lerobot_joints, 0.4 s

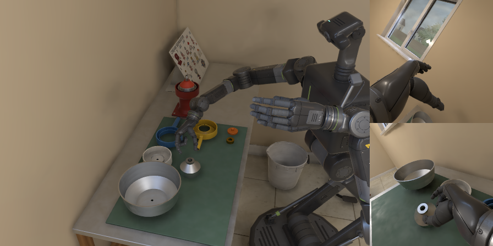R joints 58 45 -66 85 94 -33 30, 568 -117 104, -10 74 -67, 99 13 0, 34, tips 15 13 125, 15 80 125, 6 44 74, -9 40 65, -22 39 59. L joints 52 64 12 126 64 -65 95, 416 310 601, 66 -75 -10, -72 -59 -36, 96, tips 15 12 123, 21 -106 124, 4 -106 125, -13 -107 122, -28 -104 102. Torso joints 299. Base. Camera 718 999 1064, -10 -80 -59, -99 15 -3
{"right_j1.pos": 58.1, "right_j2.pos": 45.3, "right_j3.pos": -65.9, "right_j4.pos": 84.9, "right_j5.pos": 93.8, "right_j6.pos": -32.9, "right_j7.pos": 29.7, "right_grip.pos": 35, "right_thumb_x.pos": 14.9, "right_thumb_y.pos": 13.2, "right_thumb_z.pos": 124.6, "right_index_x.pos": 14.9, "right_index_y.pos": 80.4, "right_index_z.pos": 125.1, "right_middle_x.pos": 6.0, "right_middle_y.pos": 43.7, "right_middle_z.pos": 74.1, "right_ring_x.pos": -9.4, "right_ring_y.pos": 39.9, "right_ring_z.pos": 65.4, "right_little_x.pos": -21.5, "right_little_y.pos": 39.3, "right_little_z.pos": 59.1, "left_j1.pos": 51.6, "left_j2.pos": 63.8, "left_j3.pos": 11.7, "left_j4.pos": 125.8, "left_j5.pos": 64.5, "left_j6.pos": -64.6, "left_j7.pos": 94.7, "left_grip.pos": 100, "left_thumb_x.pos": 15.0, "left_thumb_y.pos": 12.0, "left_thumb_z.pos": 123.1, "left_index_x.pos": 21.1, "left_index_y.pos": -105.6, "left_index_z.pos": 124.2, "left_middle_x.pos": 4.0, "left_middle_y.pos": -106.2, "left_middle_z.pos": 125.3, "left_ring_x.pos": -12.6, "left_ring_y.pos": -106.9, "left_ring_z.pos": 121.5, "left_little_x.pos": -28.2, "left_little_y.pos": -104.4, "left_little_z.pos": 102.2, "t1.pos": 298.8, "forward.pos": 0.0, "left.pos": 0.0, "turn_left.pos": 0.0}

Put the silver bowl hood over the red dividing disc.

{"right_j1.pos": 57.6, "right_j2.pos": 43.4, "right_j3.pos": -67.1, "right_j4.pos": 84.7, "right_j5.pos": 90.7, "right_j6.pos": -31.1, "right_j7.pos": 32.3, "right_grip.pos": 35, "right_thumb_x.pos": 15.0, "right_thumb_y.pos": 13.5, "right_thumb_z.pos": 123.8, "right_index_x.pos": 14.6, "right_index_y.pos": 80.3, "right_index_z.pos": 125.1, "right_middle_x.pos": 6.0, "right_middle_y.pos": 43.7, "right_middle_z.pos": 74.2, "right_ring_x.pos": -9.5, "right_ring_y.pos": 40.4, "right_ring_z.pos": 64.7, "right_little_x.pos": -21.3, "right_little_y.pos": 39.2, "right_little_z.pos": 59.0, "left_j1.pos": 51.6, "left_j2.pos": 63.8, "left_j3.pos": 11.7, "left_j4.pos": 125.8, "left_j5.pos": 64.5, "left_j6.pos": -64.6, "left_j7.pos": 94.7, "left_grip.pos": 100, "left_thumb_x.pos": 15.0, "left_thumb_y.pos": 11.9, "left_thumb_z.pos": 123.1, "left_index_x.pos": 21.1, "left_index_y.pos": -105.6, "left_index_z.pos": 124.2, "left_middle_x.pos": 4.0, "left_middle_y.pos": -106.2, "left_middle_z.pos": 125.3, "left_ring_x.pos": -12.6, "left_ring_y.pos": -106.9, "left_ring_z.pos": 121.5, "left_little_x.pos": -28.2, "left_little_y.pos": -104.3, "left_little_z.pos": 102.2, "t1.pos": 298.8, "forward.pos": 0.0, "left.pos": 0.1, "turn_left.pos": 0.0}
